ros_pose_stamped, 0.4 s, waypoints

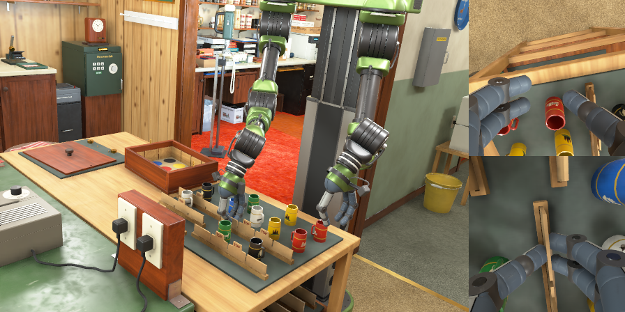R 632 139 48, -9 -1 -100, -100 -1 9, 0, tips 0 -6 145, 12 8 146, -12 8 146. L 556 435 147, 0 0 -100, 96 -28 0, 30, tips 0 24 145, 12 -23 146, -12 -23 146. Base. Camera 1520 948 675, -69 -64 -34, -70 71 9
right_pose: {position: {x: 0.6318, y: 0.1388, z: 0.0478}, orientation: {x: 0.709, y: -0.703, z: -0.030, w: 0.033}}
right_gripper: {position: 0.0000}
right_thumb: {thumb_x: 0.0000, thumb_y: -0.0065, thumb_z: 0.1445}
right_index: {index_x: 0.0115, index_y: 0.0078, index_z: 0.1460}
right_middle: {middle_x: -0.0115, middle_y: 0.0079, middle_z: 0.1461}
left_pose: {position: {x: 0.5559, y: 0.4352, z: 0.1474}, orientation: {x: -0.799, y: -0.602, z: 0.001, w: 0.000}}
left_gripper: {position: 0.0296}
left_thumb: {thumb_x: 0.0000, thumb_y: 0.0239, thumb_z: 0.1453}
left_index: {index_x: 0.0115, index_y: -0.0228, index_z: 0.1461}
left_middle: {middle_x: -0.0115, middle_y: -0.0228, middle_z: 0.1461}
base: {forward: 0.0000, left: 0.0000, turn_left: 0.000}

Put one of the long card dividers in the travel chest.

right_pose: {position: {x: 0.6319, y: 0.1377, z: 0.1070}, orientation: {x: 0.709, y: -0.703, z: -0.030, w: 0.033}}
right_thumb: {thumb_x: 0.0000, thumb_y: 0.0170, thumb_z: 0.1301}
right_index: {index_x: 0.0115, index_y: -0.0117, index_z: 0.1355}
right_middle: {middle_x: -0.0115, middle_y: -0.0117, middle_z: 0.1355}
left_pose: {position: {x: 0.5556, y: 0.4351, z: 0.1476}, orientation: {x: -0.799, y: -0.602, z: 0.001, w: 0.000}}
left_gripper: {position: 0.0302}
left_thumb: {thumb_x: 0.0000, thumb_y: 0.0245, thumb_z: 0.1455}
left_index: {index_x: 0.0115, index_y: -0.0232, index_z: 0.1462}
left_middle: {middle_x: -0.0115, middle_y: -0.0232, middle_z: 0.1462}
base: {forward: 0.0002, left: 0.0002, turn_left: 0.000}
